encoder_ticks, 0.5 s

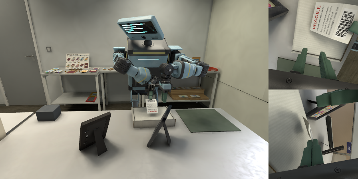R joints 116 -3 -122 122 30 -115 45, 429 -14 144, 89 -15 -42, 43 1 90, 0. L joints 106 21 -81 95 81 -96 -16, 499 63 161, 0 0 -100, -100 -3 0, 28. Torso joints 412. Base. Camera 1368 -174 536, -95 4 -32, 5 100 0
3365,2018,664,3439,2393,738,2555,0,3250,2292,1131,3132,2964,955,1868,28,412,0,0,2048

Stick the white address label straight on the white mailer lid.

3356,2019,652,3428,2379,749,2555,0,3246,2274,1128,3115,2957,960,1869,21,412,0,0,2048
